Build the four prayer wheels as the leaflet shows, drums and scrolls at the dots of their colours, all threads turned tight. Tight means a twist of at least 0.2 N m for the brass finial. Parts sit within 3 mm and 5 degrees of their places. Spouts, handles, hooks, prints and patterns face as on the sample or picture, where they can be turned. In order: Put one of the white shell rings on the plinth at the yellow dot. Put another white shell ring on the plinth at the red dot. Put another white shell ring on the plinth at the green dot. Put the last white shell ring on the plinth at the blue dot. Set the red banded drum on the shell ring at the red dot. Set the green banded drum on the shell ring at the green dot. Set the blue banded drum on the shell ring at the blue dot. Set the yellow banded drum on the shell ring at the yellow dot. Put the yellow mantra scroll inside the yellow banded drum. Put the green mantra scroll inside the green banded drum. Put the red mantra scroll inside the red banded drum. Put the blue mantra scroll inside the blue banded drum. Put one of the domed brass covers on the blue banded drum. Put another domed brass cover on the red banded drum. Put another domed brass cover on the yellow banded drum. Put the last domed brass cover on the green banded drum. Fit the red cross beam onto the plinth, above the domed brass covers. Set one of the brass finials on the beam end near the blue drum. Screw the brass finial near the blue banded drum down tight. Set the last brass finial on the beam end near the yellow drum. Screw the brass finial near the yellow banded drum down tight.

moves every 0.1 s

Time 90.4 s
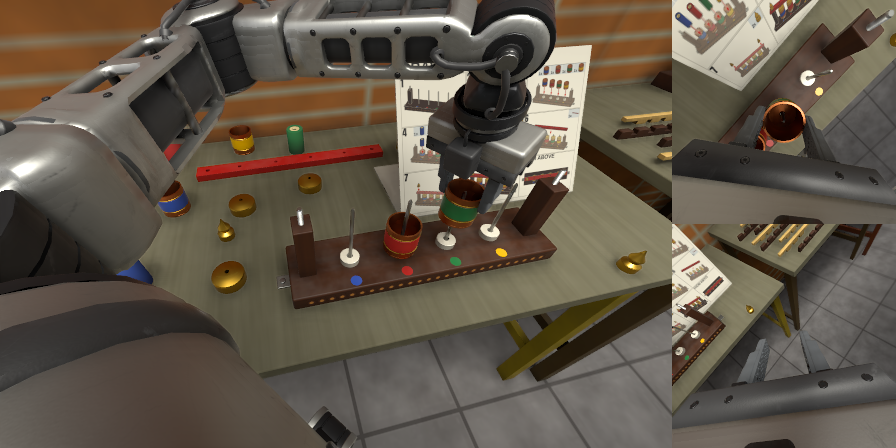C545 R626539252535571561587500450044e604527151 L547572329519597517567500426051e467525340 E538547

L500529500
L500520500
L499513500
L500508500
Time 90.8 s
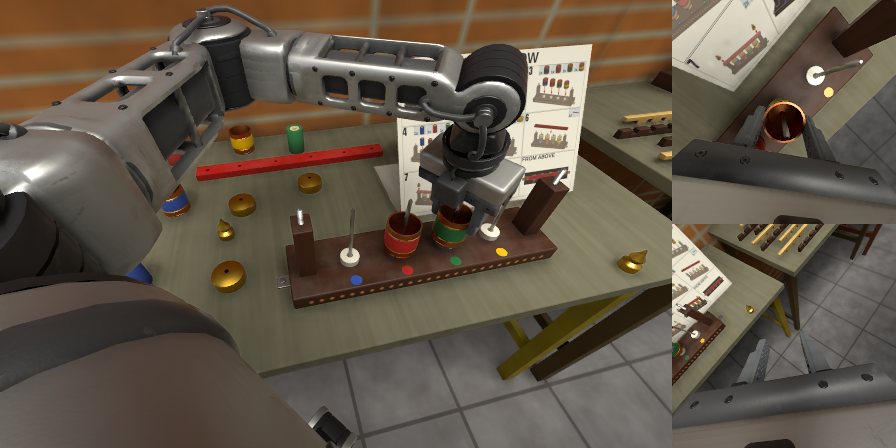C545 R625539252535571561587500450044e604527151 L547581329519597517567500426051e467529340 E538547

L500504500
hold
hold
L500500500500500500514
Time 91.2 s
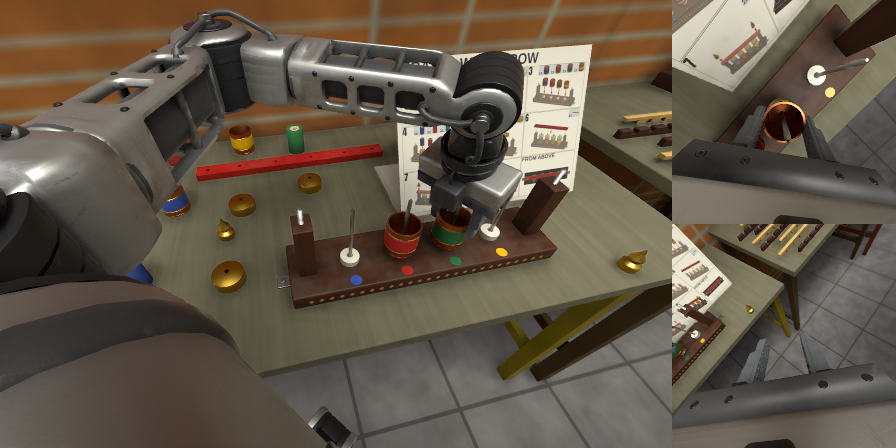C545 R625539252535571561587500450044e604527151 L547582329519597517567500426054e467529340 E538547

hold
hold
hold
L500497500
L500490500
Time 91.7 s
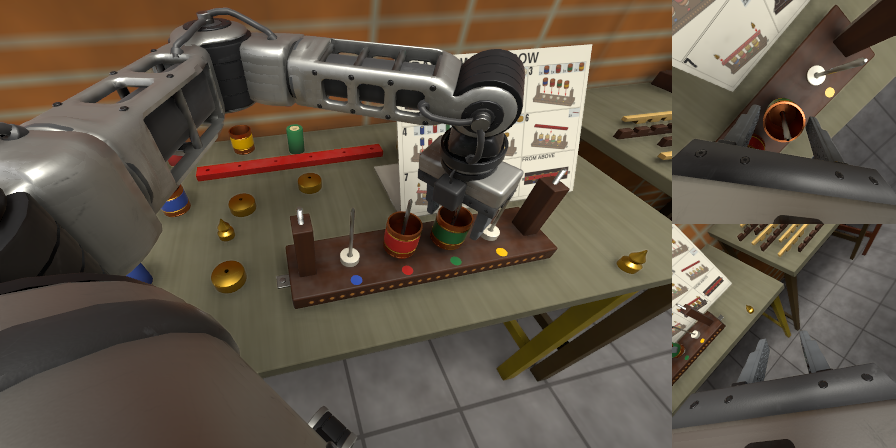C545 R625539252535571561587500450044e604527151 L547581329519597517567500426065e467529340 E538547

L498478501
L495465501
L485460503
L471464506
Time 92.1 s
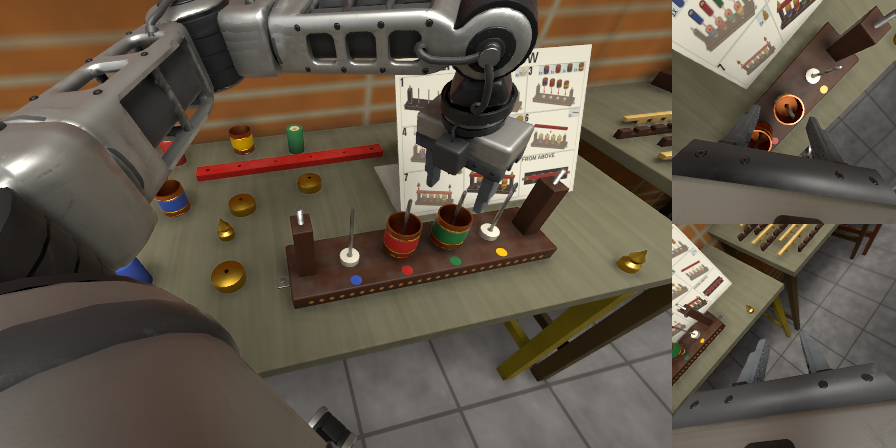C545 R625539252535571561587500450044e604527151 L542567330519597517567500426065e464523340 E538547

L459473510
L452483511
L448491511
L447496512
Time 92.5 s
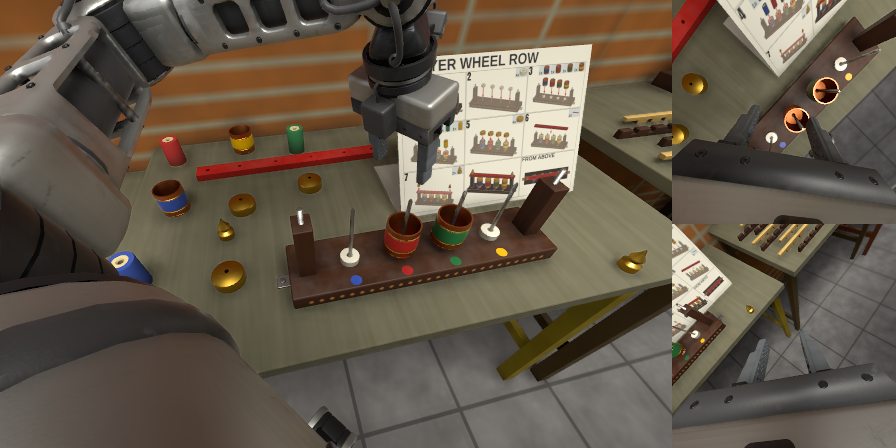C545 R625539252535571561587500450044e604527151 L520560335520597517567499426065e443522339 E538547

L447500512500500501503e444502483
L448504512
L448505512
L448507512
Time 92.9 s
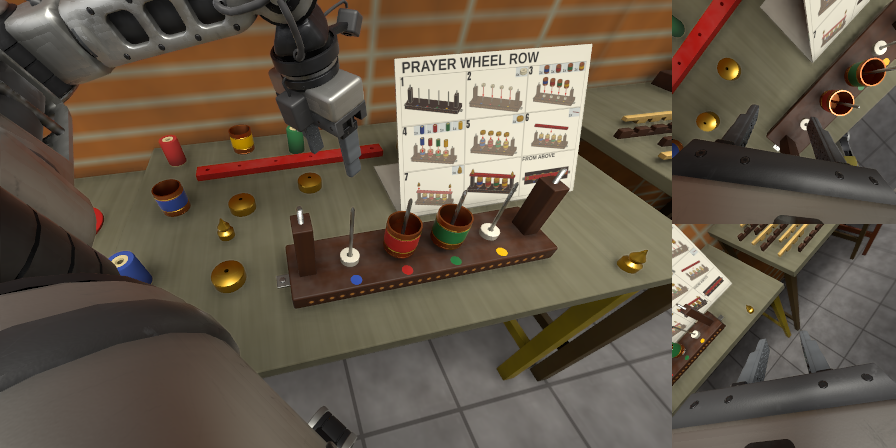C545 R625539252535571561587500450044e604527151 L497561340519597517567500426068e419524330 E538547

L448509512
L448510512
L448510512
L448511512
